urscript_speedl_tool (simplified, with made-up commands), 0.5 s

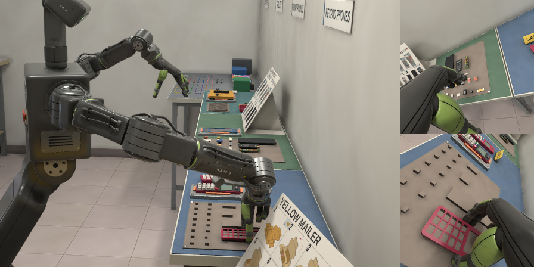R 141 603 1345, 0 100 0, 3 0 100, 60, tips 15 9 125, 24 84 126, 6 83 125, -10 40 66, -21 39 59. L -101 360 2012, 0 100 0, -95 0 -31, 96, tips 15 12 123, 21 -106 124, 4 -106 125, -13 -107 122, -28 -104 102. Base. Camera 1505, 1 24 97, 100 -3 0

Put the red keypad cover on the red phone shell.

right: speedl(in_tool([0.000, 0.000, 0.000, 0.00, 0.00, 0.00]), a=5)
right: rq_move(139)
right: set_thumb([0.000, 0.009, 0.000])
right: set_index([0.000, -0.006, 0.000])
right: set_middle([0.000, -0.009, 0.000])
right: set_ring([0.000, 0.000, 0.000])
right: set_little([0.000, 0.000, 0.000])
left: speedl(in_tool([0.000, 0.000, 0.000, 0.00, 0.00, 0.00]), a=5)
left: rq_move(0)
left: set_thumb([0.000, 0.000, 0.000])
left: set_index([0.000, 0.000, 0.000])
left: set_middle([0.000, 0.000, 0.000])
left: set_ring([0.000, 0.000, 0.000])
left: set_little([0.000, 0.000, 0.000])
set_base([0.000, 0.000, 0.000])
